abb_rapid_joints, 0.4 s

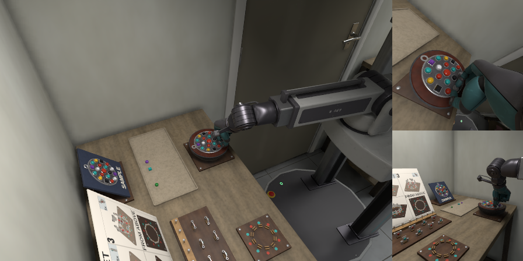R joints 2 90 26 -34 -86 85, 579 -119 67, 1 5 -100, 8 -100 -5, 0, tips 18 30 113, 19 53 107, 7 33 77, -8 30 70, -17 31 63. Torso joints 592. Base. Camera 882 548 828, -21 -69 -69, -96 29 0
MoveAbsJ [2.3,89.9,25.5,-34.0,-85.5,84.5], vmax, fine, tool0;
g_MoveTo 0.0;
Set_thumb [18.0,30.3,112.5];
Set_index [19.2,53.0,106.9];
Set_middle [6.6,33.4,77.3];
Set_ring [-8.2,29.7,70.5];
Set_little [-17.5,30.7,62.7];
Set_torso [592.4];
Set_base [0.0,0.0,0.0];

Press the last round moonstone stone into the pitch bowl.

MoveAbsJ [2.1,93.1,27.2,-33.7,-88.4,82.8], vmax, fine, tool0;
g_MoveTo 69.5;
Set_thumb [17.0,-10.8,121.4];
Set_index [16.5,110.4,115.4];
Set_middle [6.6,35.9,86.0];
Set_ring [-9.2,31.7,75.5];
Set_little [-17.6,32.4,67.3];
Set_base [0.0,0.3,0.0];
